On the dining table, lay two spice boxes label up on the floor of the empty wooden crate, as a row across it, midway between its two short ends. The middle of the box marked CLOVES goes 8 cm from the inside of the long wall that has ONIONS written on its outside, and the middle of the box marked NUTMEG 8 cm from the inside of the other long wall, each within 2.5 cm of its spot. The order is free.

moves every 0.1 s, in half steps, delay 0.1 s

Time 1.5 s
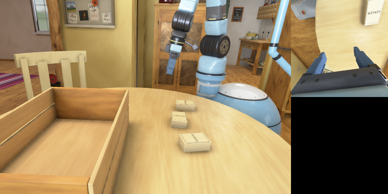C520 R531551476480598502490500400084e582402526

R545526414499498508500
R544526416499498508500
R542526417501498507500
R537522426501498507500
R529516444500498506500
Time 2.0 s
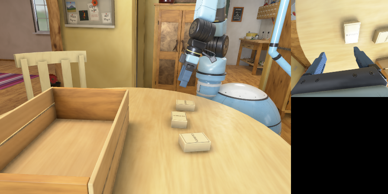C520 R543559453473596502492500400084e579407508

R518508466
R507502486
hold
hold
hold
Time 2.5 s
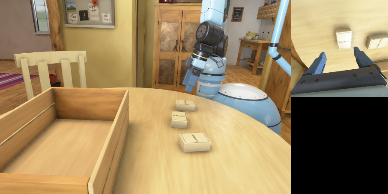C520 R546561446471596502493500400084e580409500

hold
hold
R500496500501500502500
hold
hold
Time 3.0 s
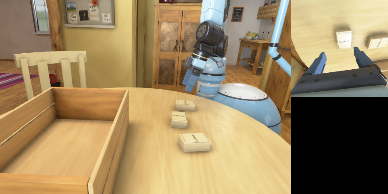C520 R546560447471596502493500400084e580409500

R500496497
R499494477500498503500
R495490454500498506500
R492486428499496508500
R488484408499494508500
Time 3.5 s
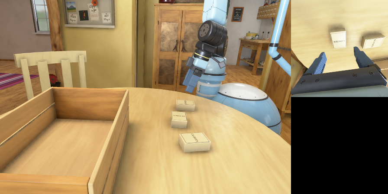C520 R545559440468595502494500400084e580410498

R487486398501494510500
R486488397499494511500
R487492395499494511500
R487496395499494511500
R486504394499492511500
